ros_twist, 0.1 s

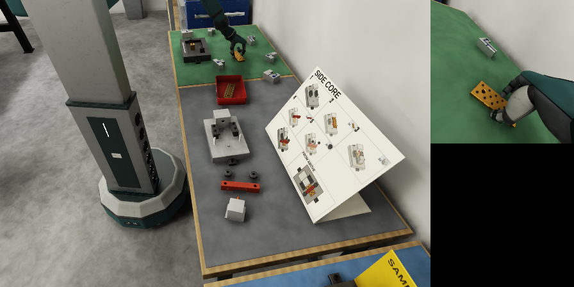R 422 -563 15, 6 2 -100, 45 -89 1, 20, tips 15 23 125, 15 72 125, 6 43 71. Base. Camera -948 -578 710, 69 7 -72, 10 -99 0

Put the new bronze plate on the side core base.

twist: {linear: {x: 0.000, y: 0.003, z: 0.010}, angular: {x: 0.00, y: 0.00, z: 0.00}}
gripper: {position: 0.005}
thumb: {thumb_x: 0.000, thumb_y: 0.000, thumb_z: 0.000}
index: {index_x: 0.000, index_y: 0.000, index_z: 0.000}
middle: {middle_x: 0.000, middle_y: 0.000, middle_z: 0.000}
cmd_vel: {linear: {x: 0.000, y: 0.000}, angular: {z: 0.00}}
